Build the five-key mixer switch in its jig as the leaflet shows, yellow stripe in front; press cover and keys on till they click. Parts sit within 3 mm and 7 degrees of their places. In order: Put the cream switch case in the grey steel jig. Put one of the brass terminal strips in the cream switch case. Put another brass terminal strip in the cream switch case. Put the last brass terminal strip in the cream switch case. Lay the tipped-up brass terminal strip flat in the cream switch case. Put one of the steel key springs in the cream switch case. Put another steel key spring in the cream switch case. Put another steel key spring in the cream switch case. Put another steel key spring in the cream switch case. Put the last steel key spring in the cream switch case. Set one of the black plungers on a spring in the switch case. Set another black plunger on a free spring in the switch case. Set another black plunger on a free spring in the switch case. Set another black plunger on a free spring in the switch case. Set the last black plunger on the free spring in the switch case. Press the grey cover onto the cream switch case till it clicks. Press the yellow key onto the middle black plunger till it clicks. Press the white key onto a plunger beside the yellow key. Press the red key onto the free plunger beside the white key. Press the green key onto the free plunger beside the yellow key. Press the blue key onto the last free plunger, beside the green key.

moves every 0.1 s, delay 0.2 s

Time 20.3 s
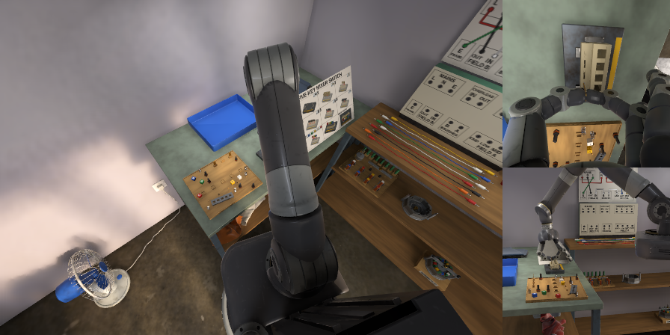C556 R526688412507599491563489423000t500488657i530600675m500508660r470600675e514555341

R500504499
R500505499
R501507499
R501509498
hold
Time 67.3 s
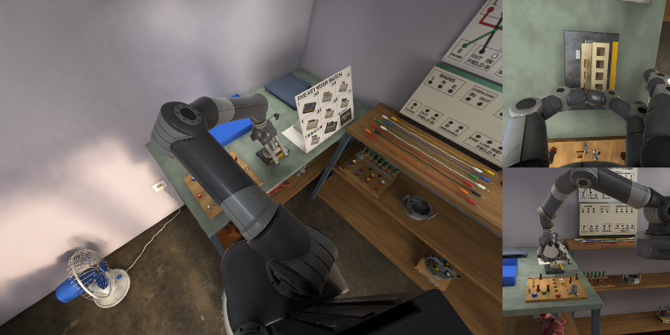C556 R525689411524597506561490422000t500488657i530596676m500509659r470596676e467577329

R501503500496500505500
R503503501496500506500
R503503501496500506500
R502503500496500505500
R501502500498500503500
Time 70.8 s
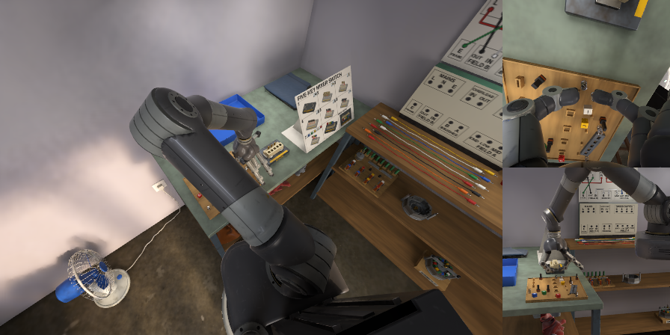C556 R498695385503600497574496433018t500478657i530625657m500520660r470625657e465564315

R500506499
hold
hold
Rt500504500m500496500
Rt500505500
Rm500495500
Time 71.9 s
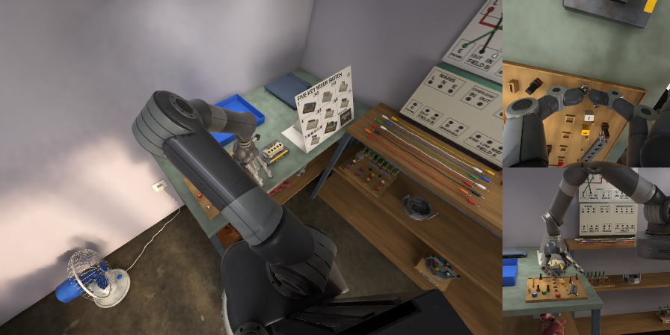C556 R498698385503600497574496433005t500484658i530625657m500512660r470625657e465565316

Ri500499501m500498498r500499501
Rt500502498i500494505m500495497r500495504
R501500499i500493506r500493506
R505492501501500500500t500503498i500492506m500494497r500493506
R510483505502501500500t500504498i500492506m500493497r500492506
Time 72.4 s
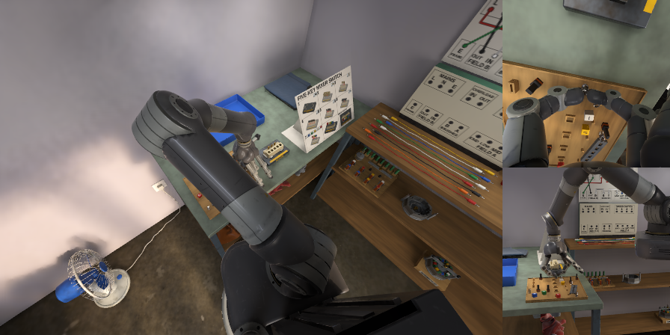C556 R498698385503600497574496433004t500484658i530623658m500511660r470623658e465565316

R522479512506504501500i500492506r500492506
R534480520511506501500t500505497i500492505m500492496r500492506
R540484523514507500500i500492505r500492505
R541486523515508499500i500492505r500492505
R537489522513507499500i500492505
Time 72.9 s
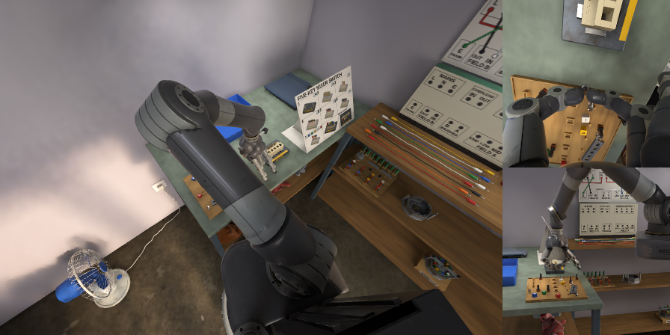C556 R509689392502600509570505429003t500484658i530609668m500511660r470611668e471558317

R534493520511505499500i500492505r500494504
R525500515i500492504r500495503
R515507508502501500500
R506507503r500499500
Ri500498501r500499500
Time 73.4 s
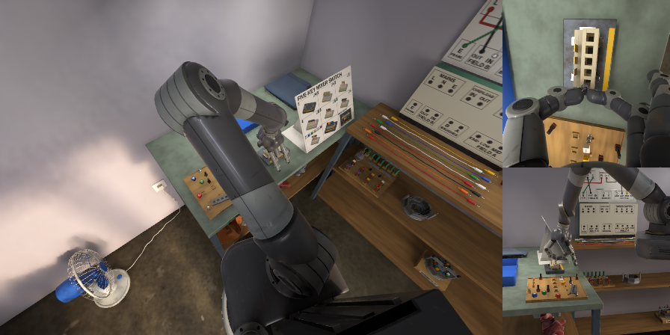C556 R526685404505596526563517424003t500484658i530598675m500511660r470601674e479556323

hold
R500500499501500500500r500497501
hold
Rr500497501
R500501498r500497501
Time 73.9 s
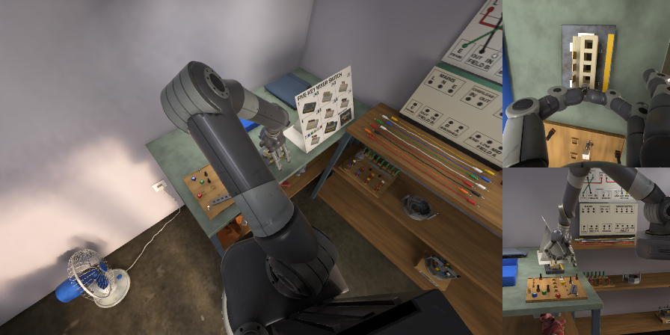C556 R527687404505596527563518424003t500484658i530595676m500511660r470598675e480556323

R497502498e492509502
R494503498e491510501
R495503498
hold
hold
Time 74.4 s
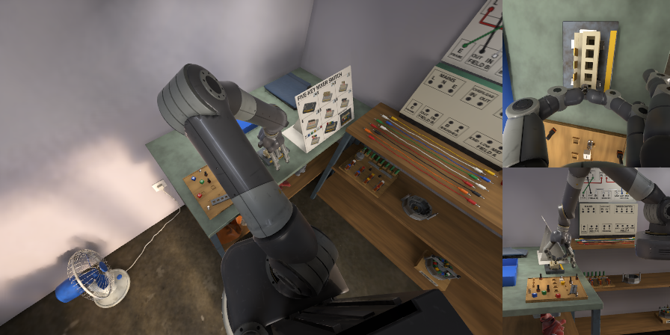C556 R525687404505596527563518424003t500484658i530595676m500511660r470595676e478556322

R501501498
R501502498
R501502497
R501502496
hold
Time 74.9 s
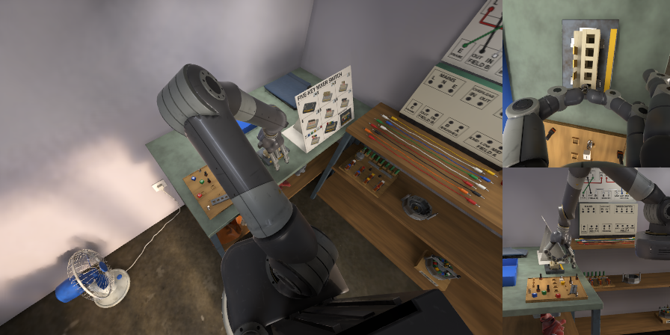C556 R525688403505596527563518424003t500484658i530595676m500511660r470595676e478556322

R500502499
R500502501497500502500
R501503502493500503500
R502505503490499504500
R501505502490499505500
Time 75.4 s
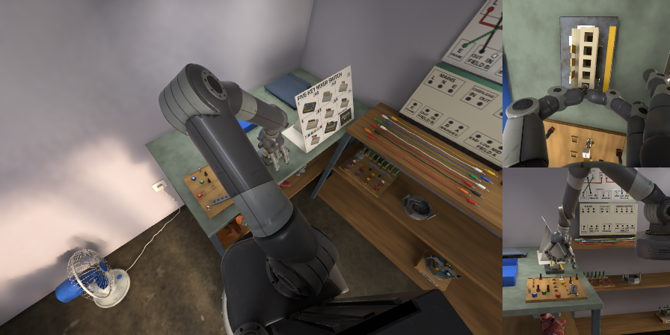C556 R525688403503597522563516424004t500484658i530595676m500511660r470595676e478558325

R500504502494500503500
R499504501
hold
hold
hold
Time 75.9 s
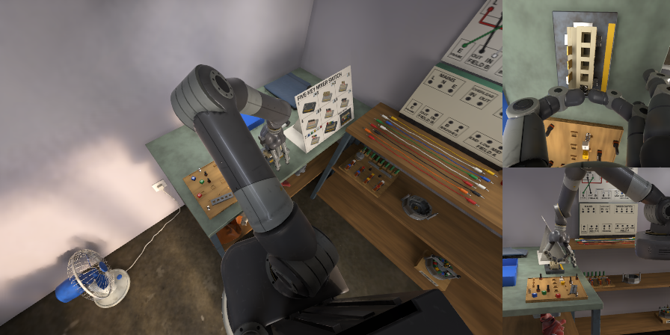C556 R526689404499599513562511423004t500486656i530595676m500513661r470595676e481560329

Rt500502500m500489494
Rt500501500m500493496
R499500500t500501500m500499499
R499499500t500499500m500501500
R499499500t500497500m500503500
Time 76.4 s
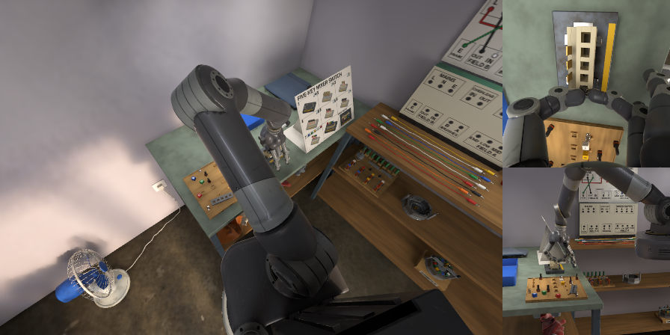C556 R526689404499599513562511423004t500486656i530595676m500513661r470595676e481560329

R500498499t500495500m500504500
Rt500493501i500505497m500508500r500506497
Ri500517491m500505499r500516492
Rt500496501i500517491r500517491
Ri500516490r500516490
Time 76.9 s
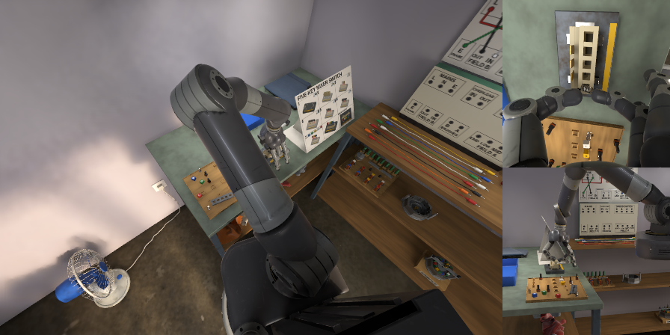C556 R526688404499599513562511423016t500480656i530601673m500520661r470601673e481560329

R500498500498499500500t500498501i500512491r500514489
R500490500494498500500t500499501i500510492r500512490
R501486500492493499500i500508493r500509493
R501489500493479498500i500505495
R500495500495467498500i500503497
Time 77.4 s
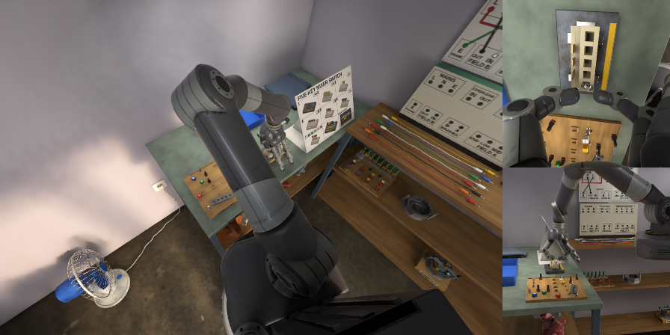C556 R526684404499600506567505426019t500478658i530621660m500520660r470623658e482560329

R501497500497464499500
R501497499498464500500
R502497498500464500500
R502498499500464500500
R502498498500464500500
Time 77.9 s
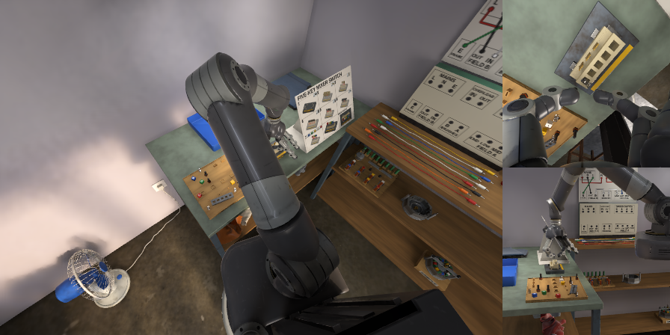C556 R526682404500600500599500484019t500478658i530624657m500520660r470625657e491554330

R502499498504466501500
R503501497512469504500
R503501496517475506500
R503501496517483507500
R502501497514489507500
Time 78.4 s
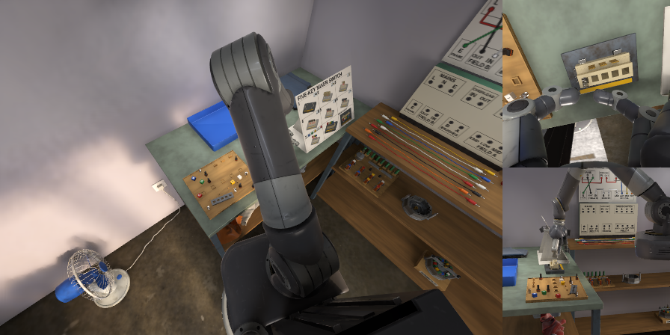C556 R527682403493599514589500545019t500478658i530624657m500520660r470625657e506543327

R502502498512491507500e532493501
R502502497512492507500e528497503
R502502497512495507500
R503503497511499508500
R502503497511501509500
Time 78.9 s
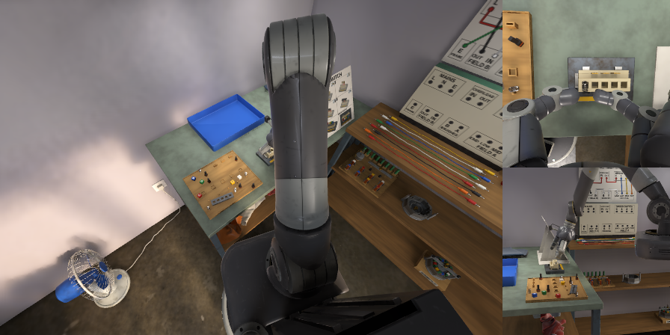C556 R527683403478591534580497560019t500478658i530624657m500520660r470625657e526537325

R501503498512501509500
R501503498512500508500
R501505498513500510500e505515518
R502508497516500512500
R503508498516501511500e519525527
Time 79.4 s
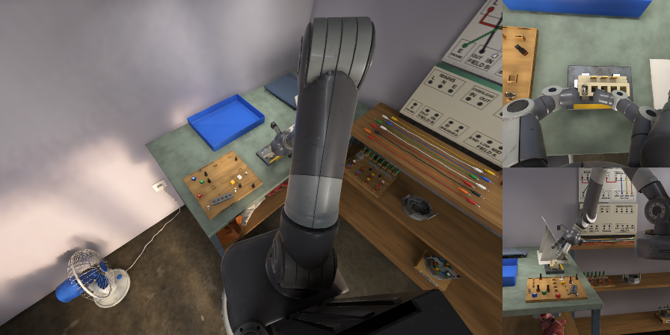C556 R527683403466579550580496560019t500478658i530624657m500520660r470625657e536538326

R504505499510502507500e516517518
hold
hold
hold
R500506500
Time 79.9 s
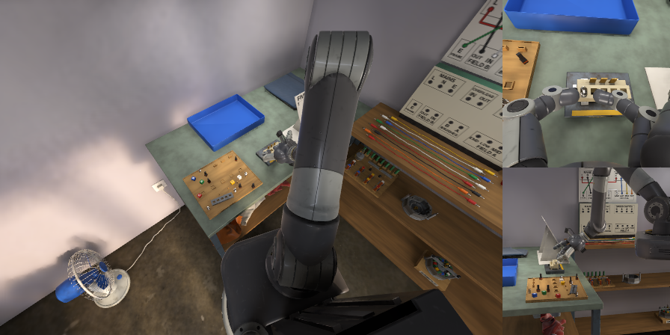C556 R528685403458564564581495559019t500478658i530624657m500520660r470625657e542546334

R499511500
R499511500
R500508499
R500505498
hold
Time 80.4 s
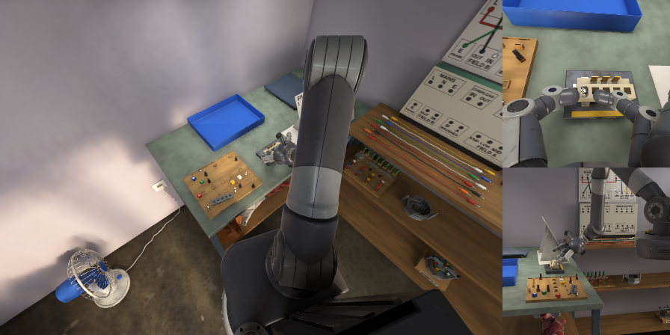C556 R527690403457564564581496558019t500478658i530624657m500520660r470625657e542549337

hold
Rt500504500m500495500
Rt500505500
Rm500495500
Rt500504500m500494500
Rt500503500m500495500
